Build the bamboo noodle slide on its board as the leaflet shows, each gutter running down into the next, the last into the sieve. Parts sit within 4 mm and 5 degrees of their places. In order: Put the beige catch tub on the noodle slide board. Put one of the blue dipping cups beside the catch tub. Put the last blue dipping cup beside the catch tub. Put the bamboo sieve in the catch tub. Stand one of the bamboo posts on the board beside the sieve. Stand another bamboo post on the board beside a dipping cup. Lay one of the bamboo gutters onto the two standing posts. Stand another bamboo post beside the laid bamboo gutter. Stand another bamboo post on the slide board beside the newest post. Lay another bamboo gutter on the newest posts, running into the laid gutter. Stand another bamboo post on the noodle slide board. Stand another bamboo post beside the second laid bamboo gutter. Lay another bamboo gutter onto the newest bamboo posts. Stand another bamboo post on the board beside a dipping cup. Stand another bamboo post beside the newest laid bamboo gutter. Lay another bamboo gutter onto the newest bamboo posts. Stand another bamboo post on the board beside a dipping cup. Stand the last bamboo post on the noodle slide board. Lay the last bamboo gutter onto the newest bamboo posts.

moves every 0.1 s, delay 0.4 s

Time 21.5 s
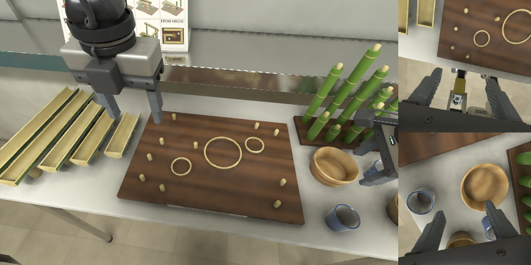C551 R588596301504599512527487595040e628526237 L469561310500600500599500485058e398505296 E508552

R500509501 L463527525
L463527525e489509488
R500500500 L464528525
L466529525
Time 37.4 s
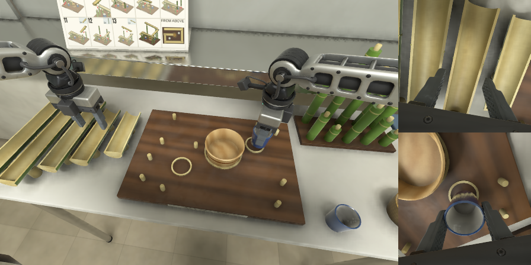C551 R543609334500600499540500592052e594536287 L423606343500600500599500485058e386525287 E508552

R500501499
R501503499
R501505500
R501506500
R500506500
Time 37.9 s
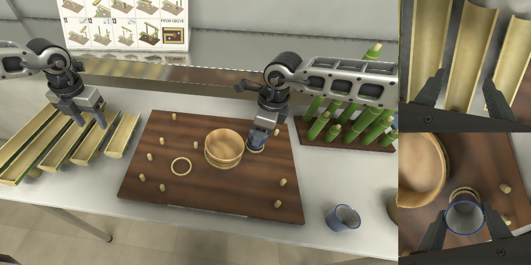C551 R542609335500600500540500591052e594536288 L423606343500600500599500485058e386525287 E508552

R500504500
R499502500
R499501500
hold
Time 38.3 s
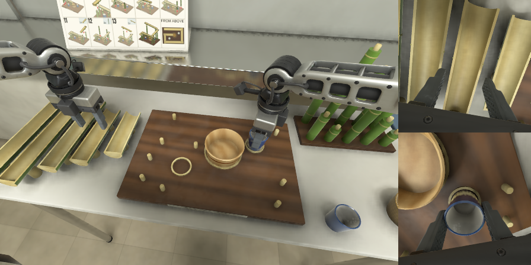C551 R543612335500600500540500591052e594537288 L423606343500600500599500485058e386525287 E508552

hold
R500501500500500500524
hold
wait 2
R500498500
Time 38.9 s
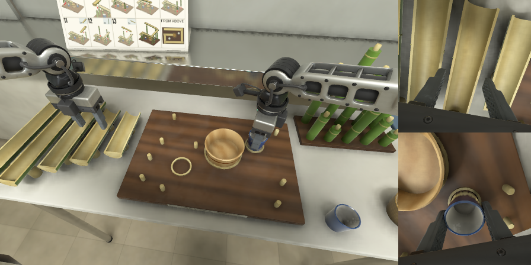C551 R543612335500600500540500591052e593538288 L423606343500600500599500485058e386525287 E508552

R500495500
R500489500
R500482500
R505477494500499500500
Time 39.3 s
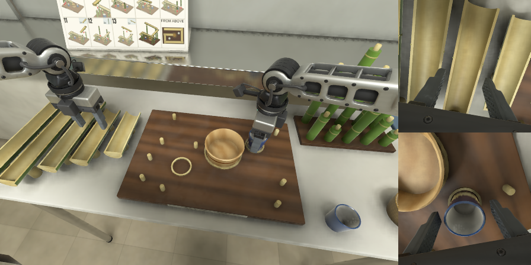C551 R543612335500600500540500592076e593537288 L423606343500600500599500485058e386525287 E508552

R513475482500497500500
R522478471500496500500
R528485463500495500500
R531492459500494500500
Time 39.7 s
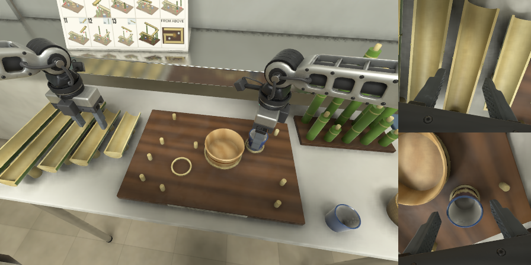C551 R543605333500600500540500592076e596534287 L423606343500600500599500485058e386525287 E508552

R531494458499494500500
R531496458499494500500
R532498458499494500500
R532499457499494500500
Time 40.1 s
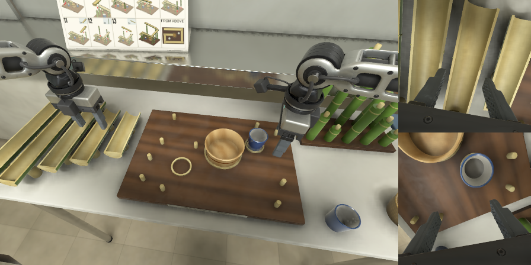C551 R555598318500600501533499594076e610530274 L423606343500600500599500485058e386525287 E508552

R532501457499494500500
R532503458499494500500
R531505459500494500500
R525512466500495500500
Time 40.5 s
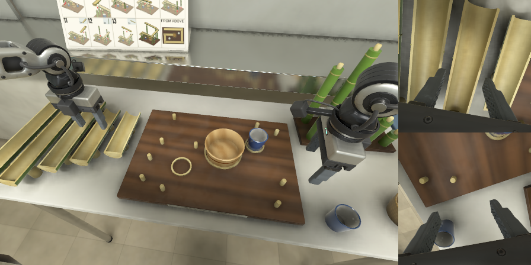C551 R568596300500600501524499597076e623528254 L423606343500600500599500485058e386525287 E508552

R515522480
R506521492
R502511498499500499500
hold
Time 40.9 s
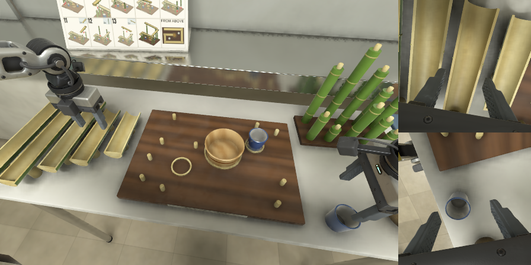C551 R581599283499600501516499599076e629528231 L423606343500600500599500485058e386525287 E508552

hold
R500507500
R500515500
R501520500
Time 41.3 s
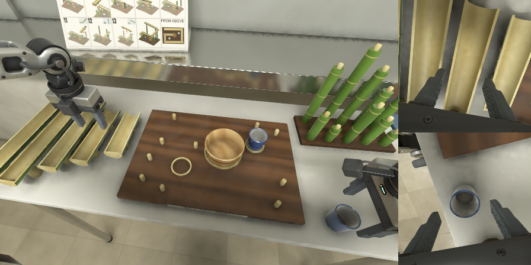C551 R583605280500600500515500599076e629529229 L423606343500600500599500485058e386525287 E508552

R501520500
R500518500
R500515500e499502507
R500508500e500499504
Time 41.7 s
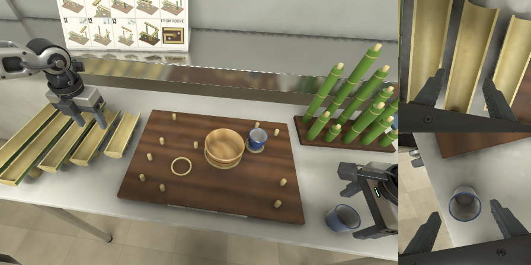C551 R583610280500600500515500599076e629530231 L423606343500600500599500485058e386525287 E508552

R500502500
hold
hold
R500500500500500500460
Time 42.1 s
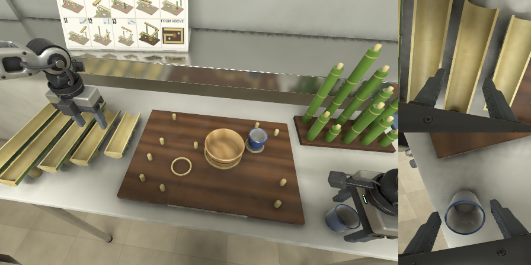C551 R583617280500600500515500599076e628531234 L423606343500600500599500485058e386525287 E508552

R500500500500500500460
R500500500500500500460
R500500500500500500460
R500499500500500500490
R500496500500500500490
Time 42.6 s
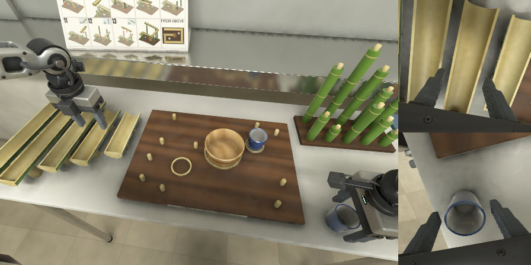C551 R583617280500600500515500599061e628531234 L423606343500600500599500485058e386525287 E508552

R500492501500500500490
R500485501
R498479501
R487477504
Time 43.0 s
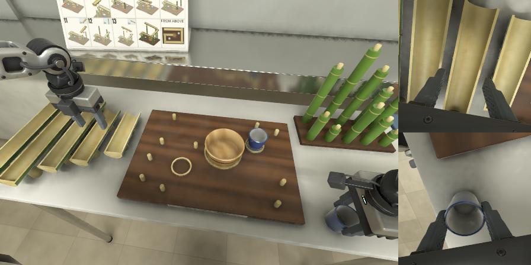C551 R583616280500600500515500599051e628531233 L423606343500600500599500485058e386525287 E508552

R473478508
R462483514
R454489516e487502553
R451492517e481502557
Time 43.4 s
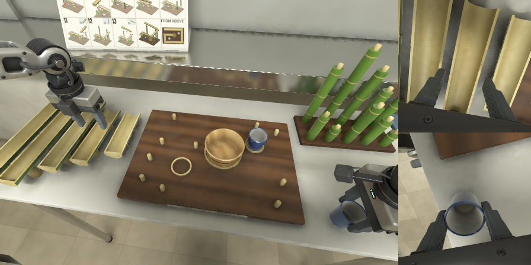C551 R580608281500600500515500599051e629529233 L423606343500600500599500485058e386525287 E508552

R451493517e476503555
R451494517e471504552
R451494517e466504549
R450496517e463504545
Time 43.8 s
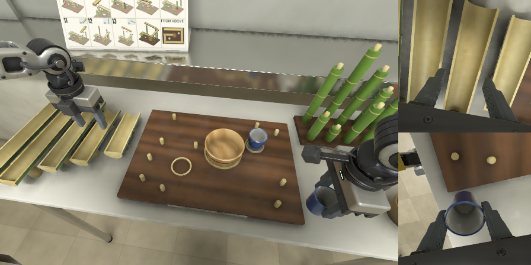C551 R562602288501600500515500599051e623530254 L423606343500600500599500485058e386525287 E508552

R450497517e459503541
R450499517
R450501517
R451504517
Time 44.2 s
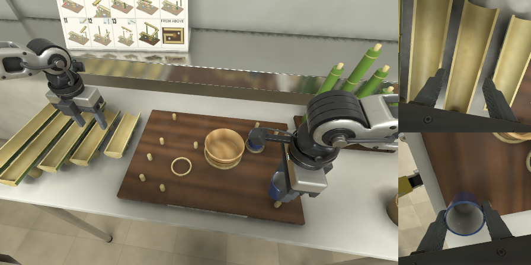C551 R540600295501600500515500599051e608532277 L423606343500600500599500485058e386525287 E508552

R452505517
R451506517
R451507517
R452507518
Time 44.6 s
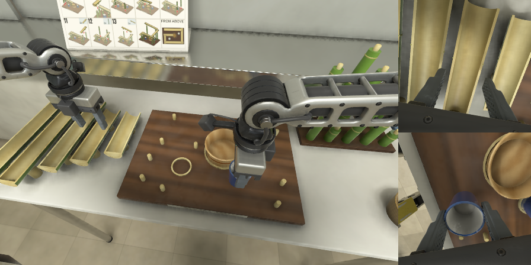C551 R518600303501600499515500599051e588535291 L423606343500600500599500485058e386525287 E508552

R455508518
R469513517
R484518514
R495513509
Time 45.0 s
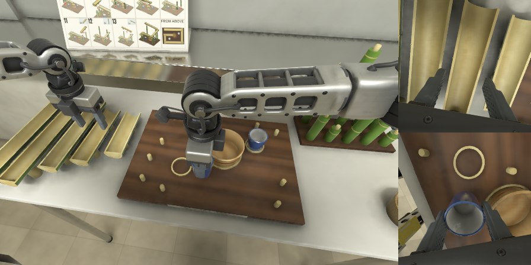C551 R496603311501600499515501599051e566538298 L423606343500600500599500485058e386525287 E508552

R500505503
R501501500
R501500500
hold
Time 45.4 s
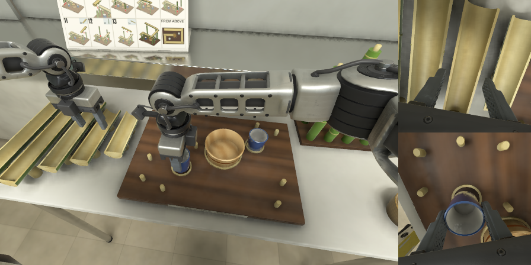C551 R487609316500600500515500599051e555541298 L423606343500600500599500485058e386525287 E508552

R501502501
R501505501
R500507500
R500506500
R500505500
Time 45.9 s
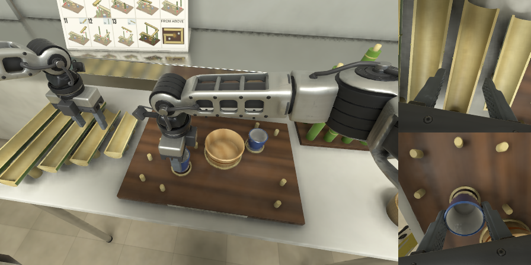C551 R487610317500600500515500599051e556542298 L423606343500600500599500485058e386525287 E508552

R500504500
hold
hold
R500501500500500500540
